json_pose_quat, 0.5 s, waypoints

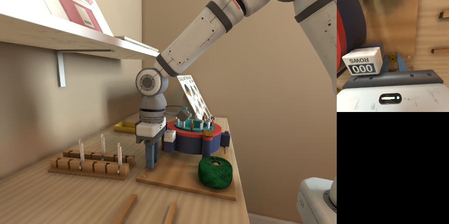R 570 65 810, 0 0 -100, -12 99 0, 23. Base. Camera 362 482 1060, 36 -91 -22, -93 -37 3
{"arm": {"position": [0.570, 0.065, 0.810], "rotation": [0.002, 0.060, -0.998, 0.000], "gripper": 0.023}, "base": [0.000, 0.000, 0.000]}

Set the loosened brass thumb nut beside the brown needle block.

{"arm": {"position": [0.570, 0.064, 0.806], "rotation": [0.003, 0.061, -0.998, 0.000], "gripper": 0.033}}
